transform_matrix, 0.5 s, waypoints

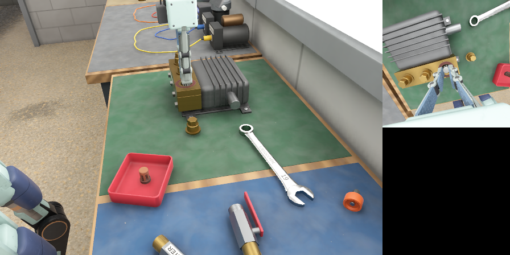R 520 -85 956, 1 0 -100, -38 -92 0, 16. Base. Camera 200 -681 1275, 39 71 -58, 86 -51 -6
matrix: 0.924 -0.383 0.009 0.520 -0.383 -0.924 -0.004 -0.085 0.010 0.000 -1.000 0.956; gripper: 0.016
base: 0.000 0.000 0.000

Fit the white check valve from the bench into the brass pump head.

matrix: 0.924 -0.383 -0.001 0.520 -0.383 -0.924 0.003 -0.084 -0.002 -0.003 -1.000 0.936; gripper: 0.006
